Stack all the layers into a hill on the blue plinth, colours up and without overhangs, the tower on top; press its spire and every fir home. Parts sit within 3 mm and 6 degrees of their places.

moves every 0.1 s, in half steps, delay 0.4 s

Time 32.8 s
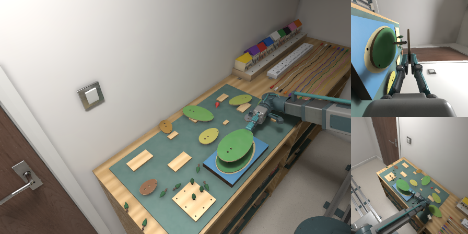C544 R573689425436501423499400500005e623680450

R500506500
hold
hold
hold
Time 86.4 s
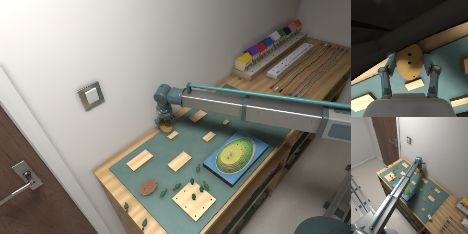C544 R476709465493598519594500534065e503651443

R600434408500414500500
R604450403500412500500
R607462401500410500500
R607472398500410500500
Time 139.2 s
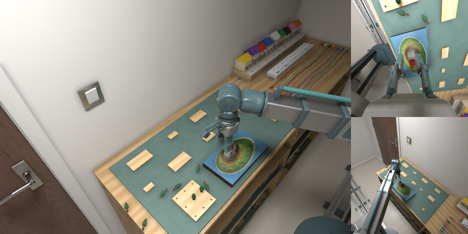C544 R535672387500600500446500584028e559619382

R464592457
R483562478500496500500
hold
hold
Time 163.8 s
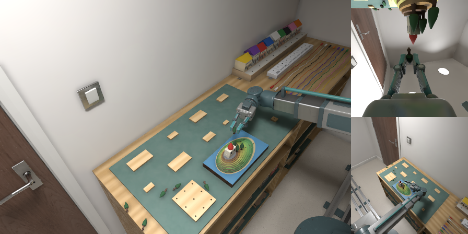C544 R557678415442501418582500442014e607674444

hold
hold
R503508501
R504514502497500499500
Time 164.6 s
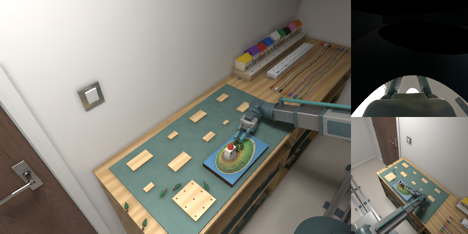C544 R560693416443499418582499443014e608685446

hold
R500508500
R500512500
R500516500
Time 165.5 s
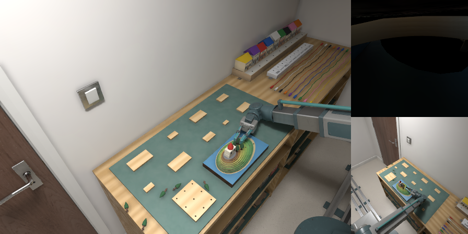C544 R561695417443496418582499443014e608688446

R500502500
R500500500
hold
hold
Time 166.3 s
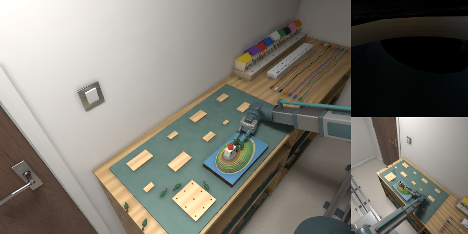C544 R560696416443497418582499443014e608688446

R501498502
hold
hold
R501502502
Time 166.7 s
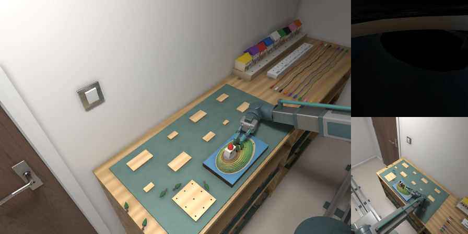C544 R560695416443498418582499443014e608687446

R501502502500500500510
R501502502500500500508
hold
hold
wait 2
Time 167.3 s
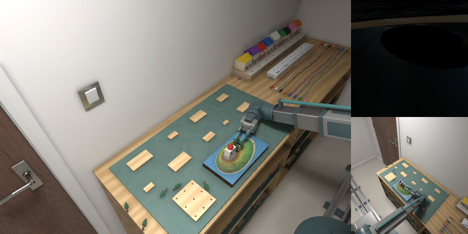C544 R560695416443498418582499443014e608687446

hold
hold
hold
hold
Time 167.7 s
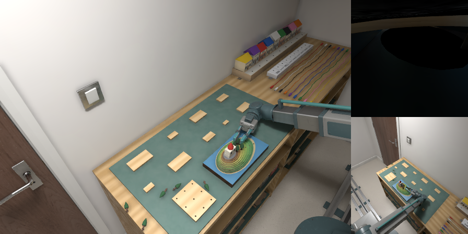C544 R561695417443498418582499443023e609687446

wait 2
R510482518
R510460532
R473440531505500497500
R420434513510500493503
R372448490520500484500
R348466472532502476504
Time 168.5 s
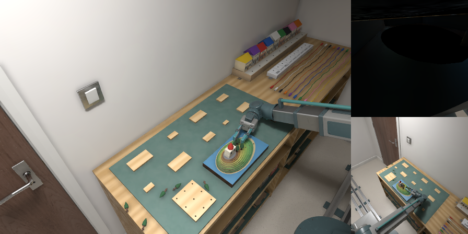C544 R561694418443498418582499443023e609686446

R339482459542502469500
R338494450549502465500
R339502445553504461500
R342508438557504459500
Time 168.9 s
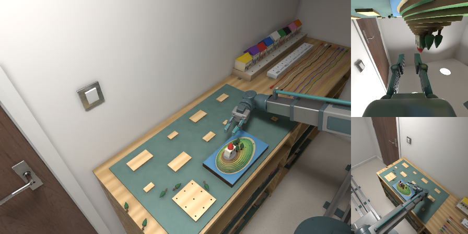C544 R548684420443508418582498443026e600675450

R346512430562504456500
R351518422565504453503
R360524414570504450500
R371530406573504448504
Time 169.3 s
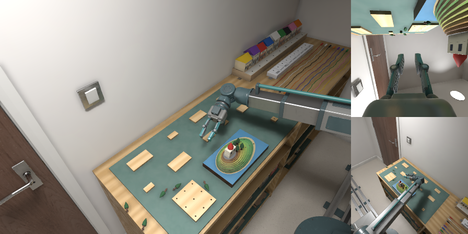C544 R517683410449547428581497441027e566654438

R389536397575502447500
R406542387577502446500
R427552378577502446500
R444560374573504448500
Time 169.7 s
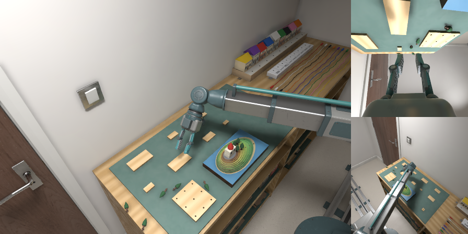C544 R493687396468583455579497439031e534640414

R459566390555504460500
R473564414535502476500
R485544450517500489500
hold
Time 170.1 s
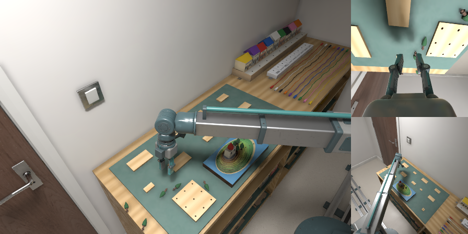C544 R478695376499600496578499437031e504639376

hold
R500502500
hold
hold
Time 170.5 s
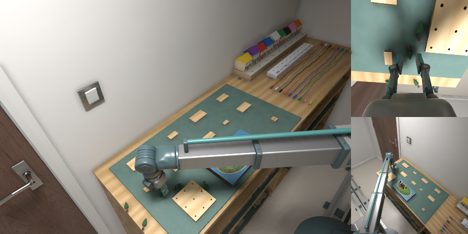C544 R475704365510599512577500436031e494647358

R500518500500500500497
R501532502
R501540502
R501534502
R500522500
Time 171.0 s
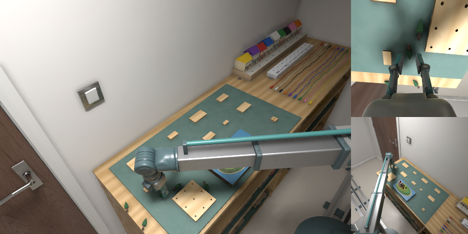C544 R475705365510599512577500437031e494647358

R500512500
hold
hold
R500500500500500500472
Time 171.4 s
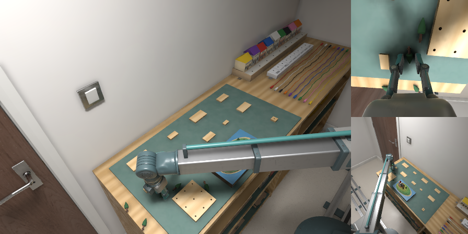C544 R475711365510599512577500437028e494653358

hold
hold
hold
hold
hold
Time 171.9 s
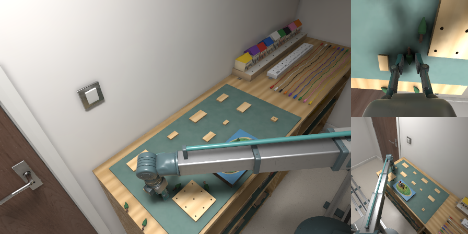C544 R475711365510599512577500437028e494653358

hold
hold
hold
hold
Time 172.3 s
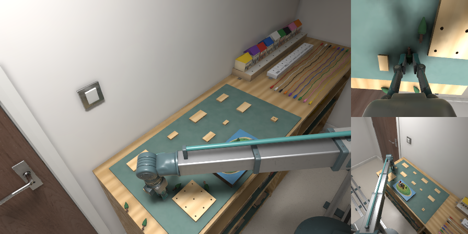C544 R475711365510599512577500437015e494653358

R501474502
R501444504497500502500
R501408519486502515500
R503388539471504529500
R513384569457506544500
R527390590447508553500
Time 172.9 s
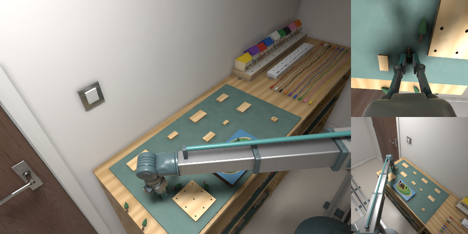C544 R475709365510599512577500437015e494650358

R548406603441510559500
R566416605441510562500
R588430602442510561500
R603440595444510560500
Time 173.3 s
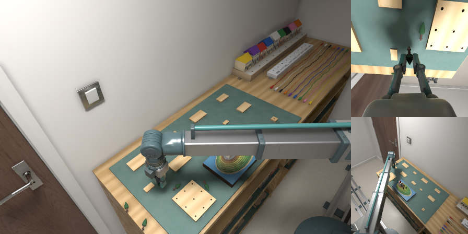C544 R476691372493600495576502435015e508633377

R617452587446510556500
R628462578449508554500
R635472568452508550500
R641478559455506545500
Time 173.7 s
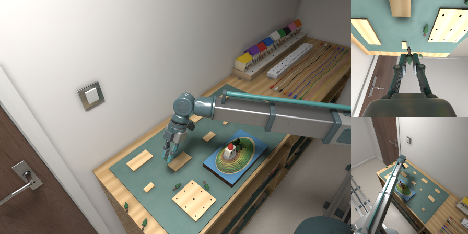C544 R488677390458583464570505429015e540631406

R646488551459506542500
R648494544462506540500
R650504536464506536500
R650514529468504531500
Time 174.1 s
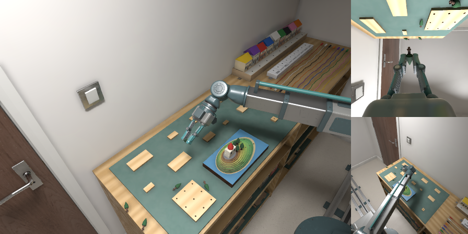C544 R510671403434553446565504424015e573642423

R650528522474504525500
R647544514480502521500
R635566507487502513500
R618588500
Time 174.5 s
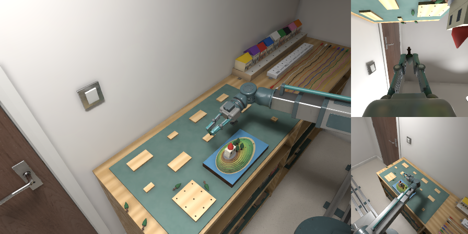C544 R532670410424526441562502422015e595652428

R584602496
R553600496
R524572496
R509540499
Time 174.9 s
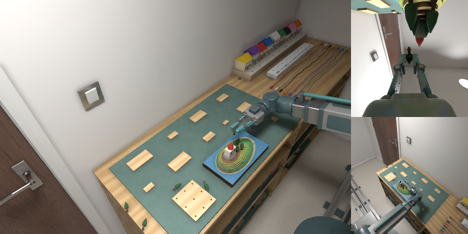C544 R560678413420506441560500420015e624669429

hold
hold
hold
hold
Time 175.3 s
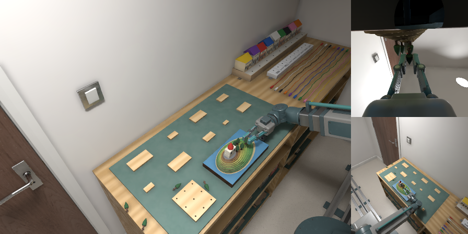C544 R569693412420506440560500420015e629680429

R499506498
R502514499502500499500
R502518499
R500518500
hold
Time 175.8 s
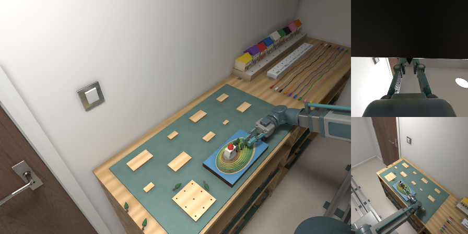C544 R569694412420506440560500420015e629680429

hold
hold
R500508500
R500512500
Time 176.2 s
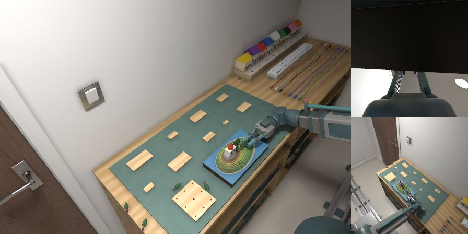C544 R569696412420507440560500420015e629682429

R500516500
R500520500
hold
hold
R499512498
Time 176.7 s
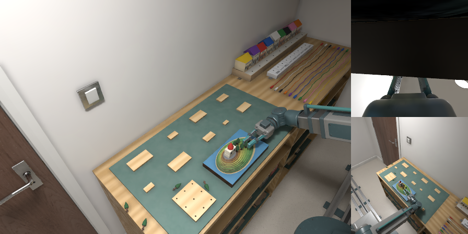C544 R569697412420506440560500420015e629683429

R499506498503498493500
R499502498
R500498500
R500498500
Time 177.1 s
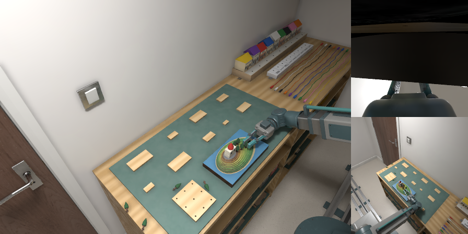C544 R569697412420504440560501420015e629684429

hold
R500498500
hold
hold
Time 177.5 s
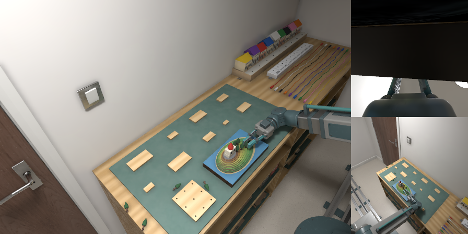C544 R569697412420507440560500420015e629682429

R500498500
hold
R500498500
hold
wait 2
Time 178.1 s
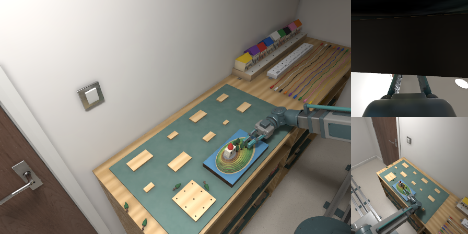C544 R569697412420507440560500420015e629682429

R500502500500500500510
R500502500500500500508
hold
hold
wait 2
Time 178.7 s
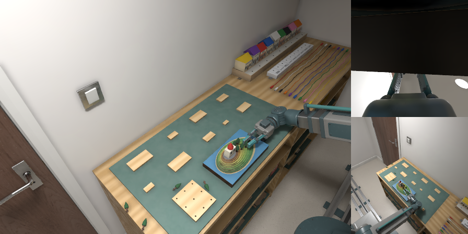C544 R569697412420507440560500420015e629682429

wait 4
R515482512
R528458524
R523416530501496502500
R504386527508490504500
R465388512525480512500
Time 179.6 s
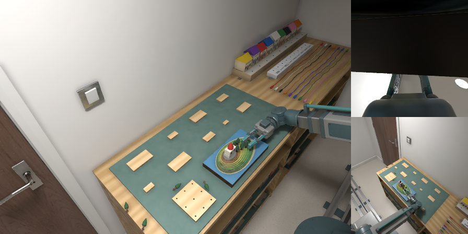C544 R569697412420507440560500420023e629681429

R433410497545472520503
R408442485562468528500
R399468479571466534500
R398488478575466539500
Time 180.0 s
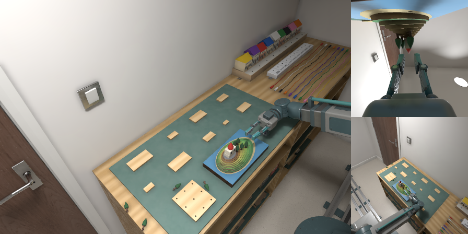C544 R572685417422508438562501422023e631672433

R399498476574466542500
R399506472571464544500
R398508468570462542500
R399514462567458542500
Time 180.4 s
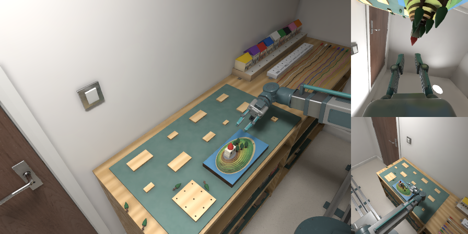C544 R557673415433522429573538443026e610655437

R400516456566454540503
R403520450565450538500
R404522444564446537500
R404524440561444536500
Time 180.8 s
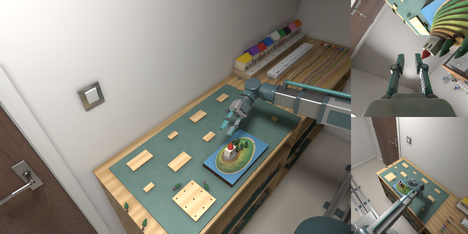C544 R540673410442537428567572483026e590649435

R404526437560442534500
R403526435558438536500
R406526433555436535500
R407526430552434535500
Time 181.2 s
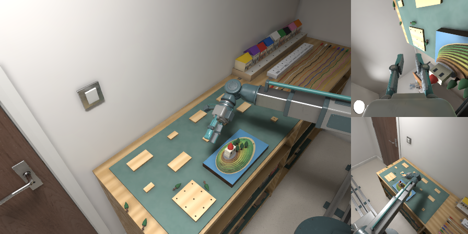C544 R523677401453553429547583531029e568645427

R407528428551432533500
R408528425550430531500
R410528421547428531503
R413526419545428527500
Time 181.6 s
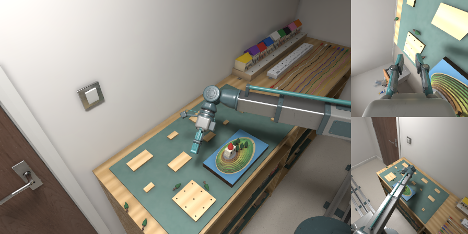C544 R507681390466568435512572569029e546642415

R417528416543426524500
R422528413542422522500
R425532411540420519500
R425534408538420517500
